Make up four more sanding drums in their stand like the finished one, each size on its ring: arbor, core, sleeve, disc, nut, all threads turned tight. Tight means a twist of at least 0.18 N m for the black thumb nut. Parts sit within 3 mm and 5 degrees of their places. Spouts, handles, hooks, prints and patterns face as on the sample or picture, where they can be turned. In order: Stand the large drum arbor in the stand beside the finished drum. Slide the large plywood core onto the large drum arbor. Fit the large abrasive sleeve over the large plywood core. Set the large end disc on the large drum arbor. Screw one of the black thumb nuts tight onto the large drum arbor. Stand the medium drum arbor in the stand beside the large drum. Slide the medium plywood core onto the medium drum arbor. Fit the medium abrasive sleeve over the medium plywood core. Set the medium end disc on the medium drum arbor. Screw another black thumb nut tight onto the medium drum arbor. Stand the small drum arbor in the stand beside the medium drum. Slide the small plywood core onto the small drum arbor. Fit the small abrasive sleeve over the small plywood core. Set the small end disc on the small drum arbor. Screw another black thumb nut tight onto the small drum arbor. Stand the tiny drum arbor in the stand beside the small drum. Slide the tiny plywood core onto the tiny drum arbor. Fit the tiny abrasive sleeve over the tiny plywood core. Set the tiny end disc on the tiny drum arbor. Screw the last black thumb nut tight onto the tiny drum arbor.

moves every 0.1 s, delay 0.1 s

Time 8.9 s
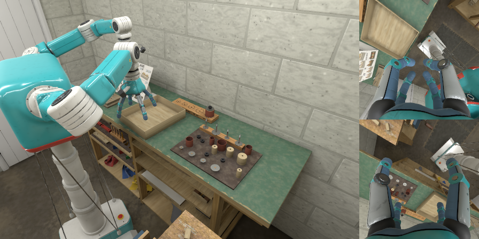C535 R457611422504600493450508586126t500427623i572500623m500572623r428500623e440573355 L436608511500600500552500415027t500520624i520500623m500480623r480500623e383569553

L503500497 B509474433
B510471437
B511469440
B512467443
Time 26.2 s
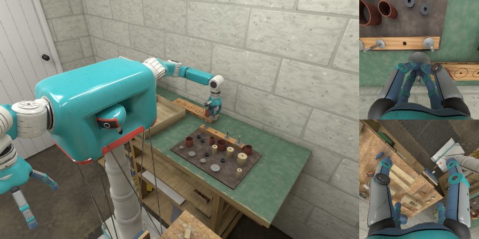C535 R407611325495600493568509573126t500427623i572500623m500572623r428500623e335573325 L550689535500600501400500495003t500508623i508500623m500491623r492500623e484627568

L484497549500500500500
L483499548
L483500548e484509499
L483504549e488513497
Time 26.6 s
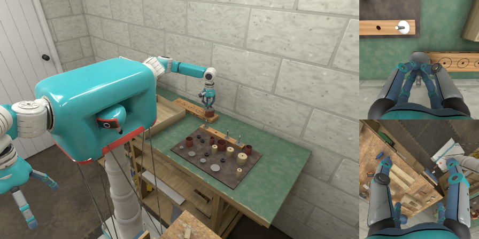C535 R407611325495600493568509573126t500427623i572500623m500572623r428500623e335573325 L543687559499600500400499495003t500508623i508500623m500491623r492500623e470622572

L484509546e495516495
L486515541e501519493
L488522530e508518493
L492522519
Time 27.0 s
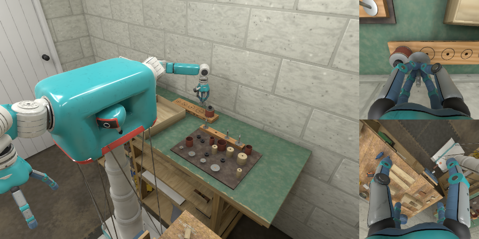C535 R407611325495600493568509573126t500427623i572500623m500572623r428500623e335573326 L537689579499600500400499495003t500507623i508500623m500491623r492500623e462628571

L496518508
L498512500
L499507498
L499503498
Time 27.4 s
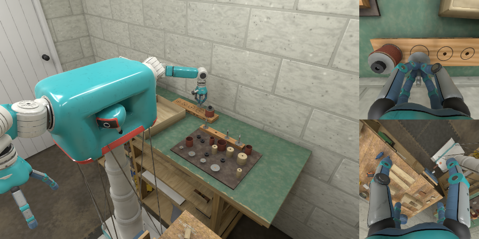C535 R407611325495600493568509573126t500427623i572500623m500572623r428500623e335573326 L534699586499600500400499495003t500507623i508500623m500491623r492500623e462631569

L499502498
hold
hold
hold
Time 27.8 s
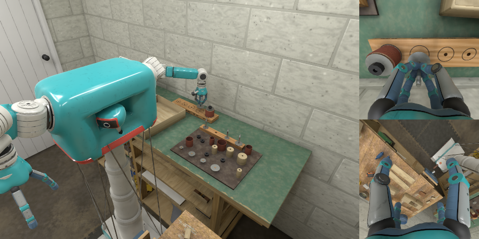C535 R407611325495600493568509573126t500427623i572500623m500572623r428500623e335573326 L534700586499600500400499495003t500507623i508500623m500491623r492500623e462632569

hold
hold
hold
L497503498
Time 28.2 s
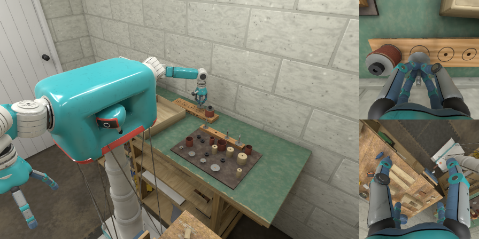C535 R407611325495600493568509573126t500427623i572500623m500572623r428500623e335573326 L534700586499600500400499495003t500507623i508500623m500491623r492500623e462632569

L496505498
L496505498
L498503498
L499502498
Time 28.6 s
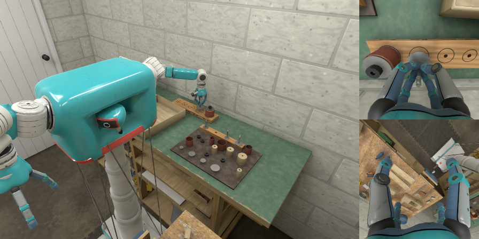C535 R407611325495600493568509573126t500427623i572500623m500572623r428500623e335573326 L534701586499600500400499495003t500507623i508500623m500491623r492500623e462632569

hold
hold
hold
L498500498
hold
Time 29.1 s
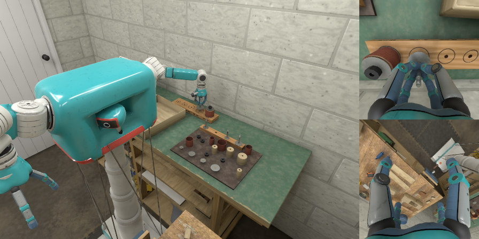C535 R407611325495600493568509573126t500427623i572500623m500572623r428500623e335573326 L534702586499600500400499495003t500507623i508500623m500491623r492500623e462633569

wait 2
L498501499
L498503499
L499503498
L499503498
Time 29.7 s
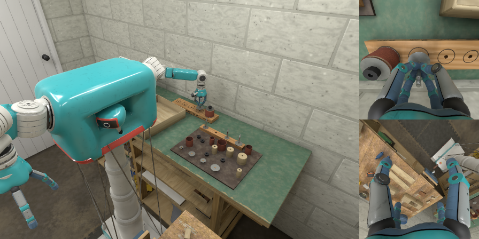C535 R407611325495600493568509573126t500427623i572500623m500572623r428500623e335573326 L533703586499600500400499495003t500507623i508500623m500491623r492500623e462633569

L498504498
L498504498
hold
L498501498
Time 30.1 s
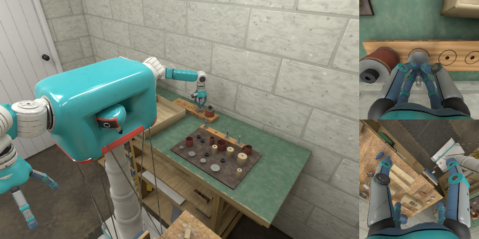C535 R407611325495600493568509573126t500427623i572500623m500572623r428500623e335573326 L533704586499600500400499495003t500508623i508500623m500491623r492500623e462634568

hold
hold
hold
L499505498
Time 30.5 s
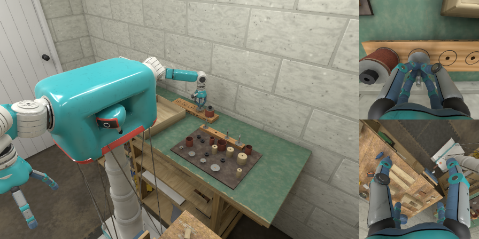C535 R407611325495600493568509573126t500427623i572500623m500572623r428500623e335573326 L533705586499600500400499495003t500508623i508500623m500491623r492500623e462634568

L499510498
L498510498
L499506498
L499503498
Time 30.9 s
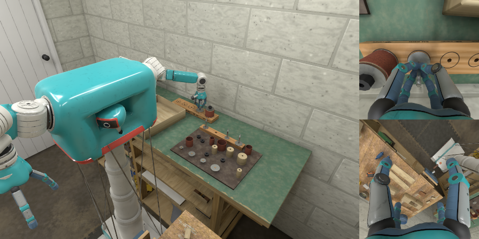C535 R407611325495600493568509573126t500427623i572500623m500572623r428500623e335573326 L533708586499600500400499495003t500508623i508500623m500491623r492500623e463636567

L498502499
L498501499
hold
hold
